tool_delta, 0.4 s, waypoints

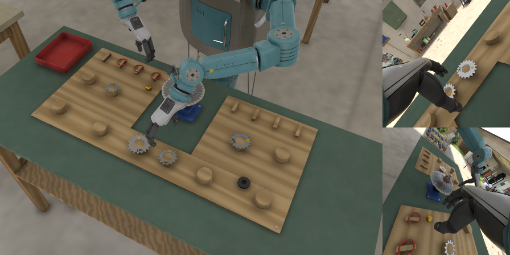R -154 812 971, 1 100 -3, 55 -3 -84, 51, tips 15 14 124, 24 80 126, 6 80 126. L -72 861 654, -1 100 -1, 68 1 74, 87, tips 15 4 124, 24 -98 125, 6 -98 125. Base. Camera 960, 1 79 62, 100 -2 0

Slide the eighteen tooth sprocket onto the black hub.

R476396551501500494501t500499500i500500500 L562448541502500491499t500499501i500500500m500500500 B500500500
